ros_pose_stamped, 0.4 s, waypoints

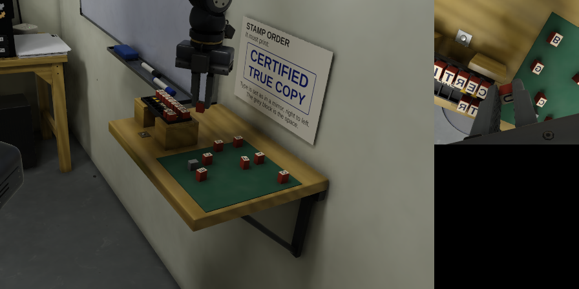R 388 -387 935, 0 0 -100, -16 -99 0, 16. Base. Camera -500 -464 1304, 88 3 -47, 9 -99 9
pose: {position: {x: 0.3879, y: -0.3866, z: 0.9346}, orientation: {x: 0.997, y: -0.079, z: -0.001, w: 0.001}}
gripper: {position: 0.0165}
base: {forward: 0.0000, left: 0.0000, turn_left: 0.000}

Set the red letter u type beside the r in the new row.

pose: {position: {x: 0.3985, y: -0.3170, z: 0.9334}, orientation: {x: 0.969, y: 0.246, z: -0.003, w: 0.000}}
gripper: {position: 0.0004}
base: {forward: -0.0001, left: -0.0003, turn_left: 0.001}
